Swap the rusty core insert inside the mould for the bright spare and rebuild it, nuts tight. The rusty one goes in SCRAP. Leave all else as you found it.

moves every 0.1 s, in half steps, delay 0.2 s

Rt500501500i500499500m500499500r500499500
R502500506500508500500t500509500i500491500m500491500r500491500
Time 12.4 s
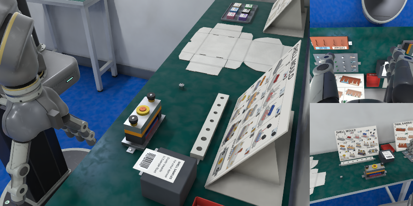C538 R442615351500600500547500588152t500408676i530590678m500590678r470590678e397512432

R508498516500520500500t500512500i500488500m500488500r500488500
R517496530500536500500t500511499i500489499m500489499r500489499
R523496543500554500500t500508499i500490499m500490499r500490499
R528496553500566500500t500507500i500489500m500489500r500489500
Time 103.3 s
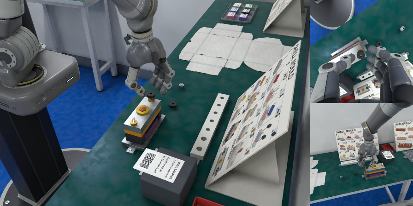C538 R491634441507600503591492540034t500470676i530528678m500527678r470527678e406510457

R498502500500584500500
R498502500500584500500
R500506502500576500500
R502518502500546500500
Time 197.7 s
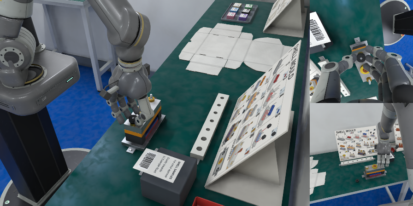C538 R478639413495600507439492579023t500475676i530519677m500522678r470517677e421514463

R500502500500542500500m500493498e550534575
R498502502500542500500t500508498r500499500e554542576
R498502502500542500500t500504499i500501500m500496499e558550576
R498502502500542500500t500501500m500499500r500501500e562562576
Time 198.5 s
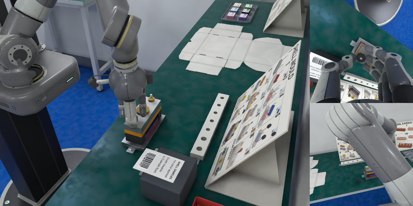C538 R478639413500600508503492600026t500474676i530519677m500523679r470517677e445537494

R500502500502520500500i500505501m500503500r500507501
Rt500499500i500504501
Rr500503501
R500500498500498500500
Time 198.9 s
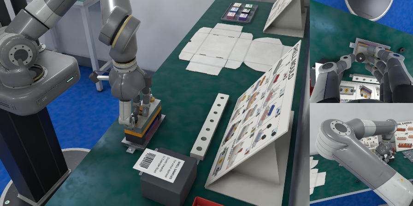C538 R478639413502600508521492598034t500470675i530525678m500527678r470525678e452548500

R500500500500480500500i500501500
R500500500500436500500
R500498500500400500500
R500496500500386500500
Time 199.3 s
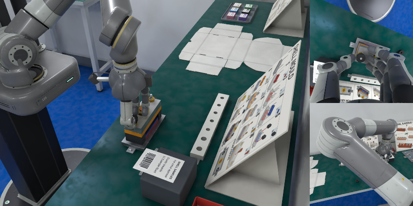C538 R478639413500600508498492600034t500470676i530526678m500527678r470526678e450544498

R500498500500384500500
R502500500500386500500
R502498500500386498500
R500498502500386498500
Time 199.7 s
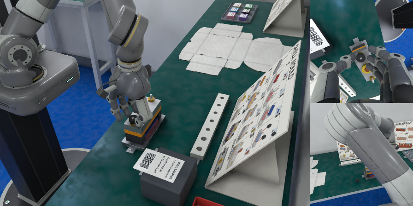C538 R478639413494600506429491570034t500470676i530527678m500527678r470526678e443534491

R498500502498386500500
R500500502498386500500
R500500502500386500500
R498498500500386500500
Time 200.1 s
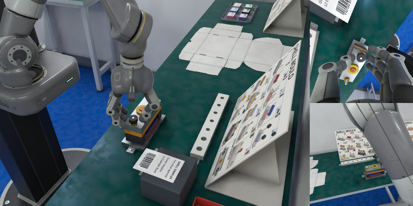C538 R478639413492600498403492478034t500470676i530527678m500527678r470526678e430521481

R500498500500386500500
R498500502500386500500
R498500500500388500500
R500498500500392500500
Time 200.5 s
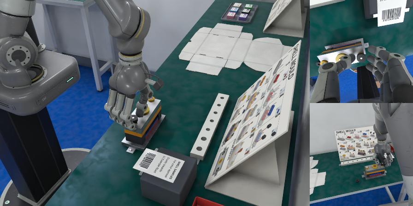C538 R478639413496600493456492410034t500470676i530527678m500527678r470526678e418514470

R500500500502396500500
R498500500502402500500
R498500500500408500500
R498500500500410498500
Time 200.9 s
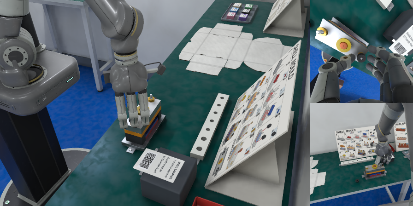C538 R478639413502600492534492406034t500470676i530527678m500527678r470526678e411511463

R500500498500410500500
R498500498500412500500
R500500500500414500500
R500500500500414500500
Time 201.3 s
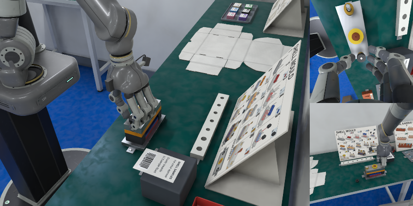C538 R478639413507600496586492450034t500470676i530527678m500527678r470526678e407510459

R500500498502416500500
R500500498502416500500
R500500500500416500500
R500498500500414500500
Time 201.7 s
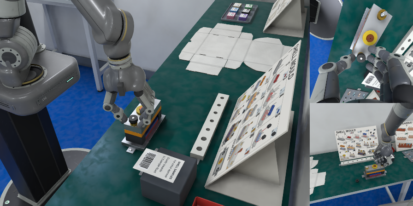C538 R478639413508600501599492513034t500470676i530527678m500527678r470526678e407510456

R500498498500412500500e514502498
R500500498500412500500
R502502500500410500500
R502500498500408500500
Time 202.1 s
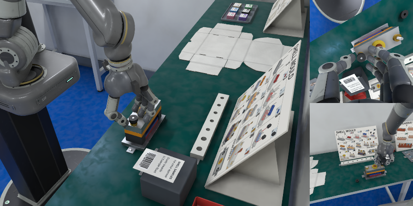C538 R478638413506600506569492572034t500470676i530527678m500527678r470526678e410511455

R500500498500406500500
R500502500500404500500
R502502500500412500500t500505500i500495500m500494499r500495500
R500500500500444500500t500510500
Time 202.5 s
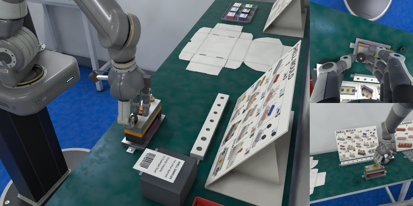C538 R478639413501600508504492600034t500470676i530527678m500527678r470526678e412511452

R500500500500474500500t500506500m500494500r500495500
R500500502500484500500t500499500i500495500m500495500r500495500
R500500502500486500500i500495500m500501500r500495500
R500500500500486500500t500512496i500496498m500495498r500496498
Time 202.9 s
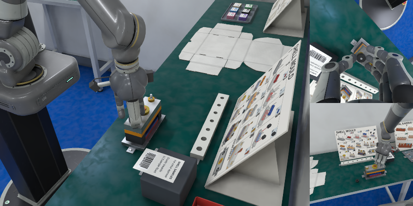C538 R478639412498600508474492596025t500474676i530521678m500522679r470521678e413512452

R500500500500486500500t500528488i500490495m500488495r500490495
R500500500500486500500t500539480i500484493m500479492r500483493
R500500504500484500500t500538480i500485494m500477491r500485494
R498498506500484500500t500534482m500474490
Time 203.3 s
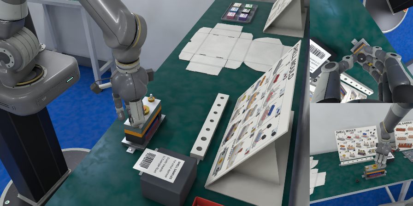C538 R479639412497600507464492593021t500480674i530510673m500524678r470510674e414512451

R496498508500486500500t500531484i500497499m500472489r500497499
R496498510500486500500t500526487i500502502m500473491r500502502
R496498510500484500500t500523490i500504503m500475492r500504503
R496498510500484500500t500521491i500505503m500478493r500505503e492498492
